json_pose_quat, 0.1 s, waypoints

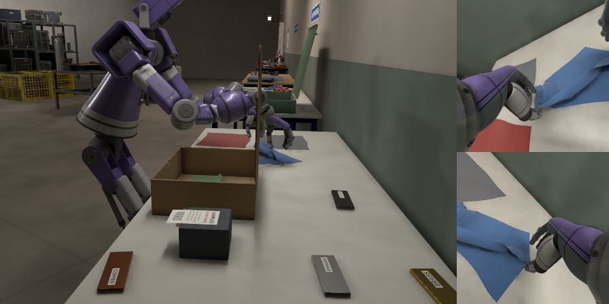R 625 -70 877, 0 0 -100, 94 33 0, 42, tips 15 18 124, 21 75 125, -1 75 128, -13 75 122. L 528 125 877, 0 0 -100, -91 -42 0, 40, tips 14 -19 124, 21 -74 126, 4 -74 126, -13 -74 121. Base. Camera 563 -1639 1251, -9 96 -25, 100 9 1
{"right": {"position": [0.625, -0.070, 0.877], "rotation": [0.003, 0.577, 0.817, 0.000], "gripper": 0.042, "thumb": [0.015, 0.018, 0.124], "index": [0.021, 0.075, 0.125], "middle": [-0.001, 0.075, 0.128], "ring": [-0.013, 0.075, 0.122]}, "left": {"position": [0.528, 0.125, 0.877], "rotation": [0.002, -0.842, 0.540, -0.001], "gripper": 0.040, "thumb": [0.014, -0.019, 0.124], "index": [0.021, -0.074, 0.126], "middle": [0.004, -0.074, 0.126], "ring": [-0.013, -0.074, 0.121]}, "base": [0.000, 0.000, 0.000]}

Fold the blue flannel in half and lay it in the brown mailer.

{"right": {"position": [0.624, -0.069, 0.858], "rotation": [0.003, 0.578, 0.816, 0.001], "thumb": [0.014, 0.018, 0.124], "middle": [-0.002, 0.075, 0.128], "ring": [-0.012, 0.076, 0.121]}, "left": {"position": [0.527, 0.125, 0.862], "rotation": [0.004, -0.841, 0.541, -0.002], "thumb": [0.013, -0.019, 0.123], "middle": [0.003, -0.076, 0.126], "ring": [-0.012, -0.074, 0.121]}, "base": [-0.001, 0.000, 0.000]}
